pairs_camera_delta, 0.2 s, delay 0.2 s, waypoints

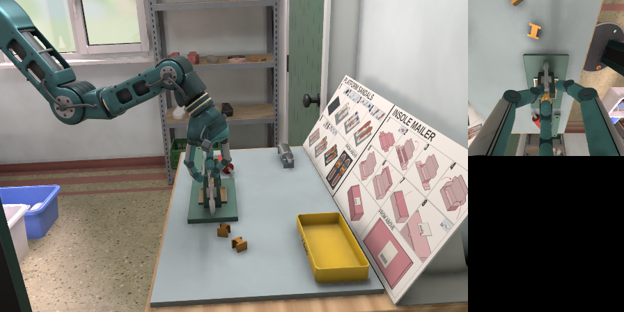R -56 36 956, 3 85 52, -89 -21 40, 24, tips 0 -10 152, 23 14 156, -21 12 152. Base. Camera 1413, -4 -93 -37

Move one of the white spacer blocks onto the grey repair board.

position x=+0 y=+0 z=+0 grip=+1 thumb thumb_x=+0 thumb_y=+0 thumb_z=+0 index index_x=-15 index_y=-8 index_z=-3 middle middle_x=-18 middle_y=+10 middle_z=+1 | base forward=+0 left=+0 turn_left=+0.0
